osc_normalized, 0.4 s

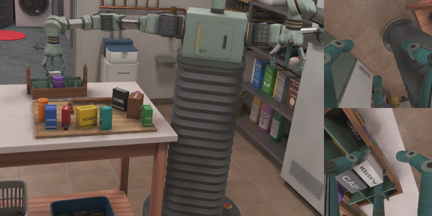R 26 -779 965, 0 -1 -100, -86 51 0, 67, tips 0 -39 148, 37 22 146, -36 22 147. L 368 286 1214, 0 0 -100, 34 -94 0, 92, tips 0 53 146, 47 -27 147, -46 -27 147. Base. Camera 2045 -20 1648, -93 -9 -37, -13 99 8

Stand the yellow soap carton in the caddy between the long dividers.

[0.117, 0.080, 0.182, 0.003, 0.001, 0.096, -0.14, 0.000, -0.044, -0.006, 0.026, 0.009, 0.000, -0.025, 0.009, -0.004, 0.000, 0.000, 0.000, 0.000, 0.000, 0.000, -0.29, 0.000, 0.000, 0.000, 0.000, 0.000, 0.000, 0.000, 0.000, 0.000, 0.000, 0.000, 0.000]
